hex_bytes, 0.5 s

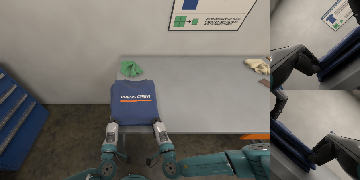R 99 570 279, -11 61 78, -9 -79 61, 1, tips 20 30 124, 21 48 125, 4 45 125. L -99 569 277, -2 62 79, 2 79 -61, 2, tips 11 -31 124, 21 -46 124, 3 -50 127. Base. Head 0 49. Camera 1454, 0 75 66, 100 0 0

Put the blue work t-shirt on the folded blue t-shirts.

80480C7FB800800800A947B85A38EA830A908CB7F29C585D8007FC7FC800800800A507C6A748FB82B5708C07EC60C86D800800800800800
